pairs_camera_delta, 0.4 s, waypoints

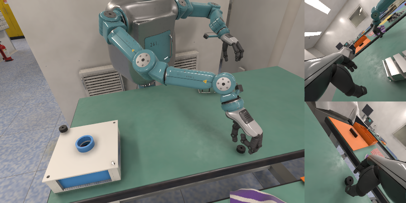R 306 145 566, 9 82 57, 48 47 -74, 28, tips 15 16 124, 15 76 125, 6 43 74. L 434 -233 918, 21 94 28, -34 -20 92, 61, tips 15 -9 125, 21 -85 125, 4 -85 125. Base. Camera 503, -8 -81 -57

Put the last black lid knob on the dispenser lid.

R: position x=+2 y=+11 z=+8 rotation rx=+0.2 ry=+1.4 rz=+1.0 grip=-1 thumb thumb_x=+0 thumb_y=+2 thumb_z=+0 index index_x=+0 index_y=-1 index_z=+0 middle middle_x=+0 middle_y=+0 middle_z=+0 | L: grip=+1 thumb thumb_x=+0 thumb_y=+0 thumb_z=+0 index index_x=+0 index_y=+0 index_z=+0 middle middle_x=+0 middle_y=+0 middle_z=+0 | base forward=+0 left=+0 turn_left=+0.0
